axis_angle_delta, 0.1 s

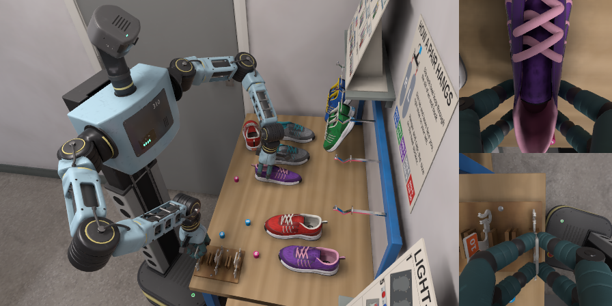R 323 -159 856, 2 -8 -100, -96 -27 0, 0, tips 19 -5 130, 19 7 131, -19 7 130, -19 -5 130. L 357 291 825, -19 -5 -98, 29 -96 0, 33, tips 19 25 129, 19 -24 130, -19 -24 130, -19 22 129. Base. Camera 810 -564 1835, -43 60 -67, 86 49 -12

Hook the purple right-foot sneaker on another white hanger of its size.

right position: 0.0 0.0 1.8; gripper: 0.1; thumb: 0.0 2.4 -1.6; index: 0.0 -3.8 -3.0; middle: 0.0 -3.6 -2.8; ring: 0.0 3.5 -2.8
left position: 0.0 0.0 0.8; rotation: 0.20 -0.98 0.00 0.1; gripper: 1.8; thumb: 0.0 -1.9 -0.7; index: 0.0 3.0 -1.4; middle: 0.0 3.2 -1.5; ring: 0.0 -3.1 -1.5
base: 0.0 0.0 0.0
